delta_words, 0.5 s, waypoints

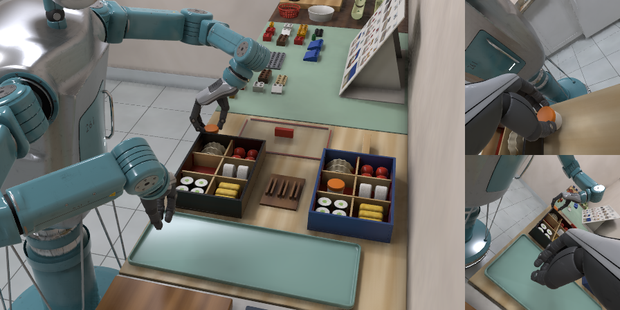R -141 678 801, 0 100 0, 24 0 97, 7, tips 15 36 124, 21 58 126, 4 58 125. L -61 741 1251, 0 100 -2, 98 0 18, 28, tips 15 -26 124, 21 -67 125, 4 -70 125. Base. Camera 1590, 0 55 83, 100 1 0

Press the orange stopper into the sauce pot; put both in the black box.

R right 0 tipaway 0 open 1t500500500i500500500m500500500 L up 25 near 3 ccw 1 close 14t502486497i499509498m500504499 B500500500
